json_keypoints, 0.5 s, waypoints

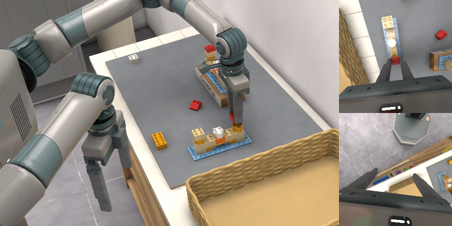R 494 -169 1039, 0 0 -100, 0 100 0, 128. L 664 340 847, 0 0 -100, -55 83 1, 30. Base. Camera 967 -985 1931, -29 74 -61, 96 27 -13
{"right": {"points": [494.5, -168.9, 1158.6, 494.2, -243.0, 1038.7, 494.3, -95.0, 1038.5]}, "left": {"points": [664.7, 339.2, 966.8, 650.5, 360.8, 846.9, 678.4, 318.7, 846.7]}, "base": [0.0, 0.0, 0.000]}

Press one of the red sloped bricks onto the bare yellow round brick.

{"right": {"points": [494.4, -168.7, 1158.6, 494.2, -242.8, 1038.6, 494.3, -94.8, 1038.6]}, "left": {"points": [666.8, 337.1, 958.8, 655.8, 354.2, 838.8, 678.6, 320.7, 838.8]}}
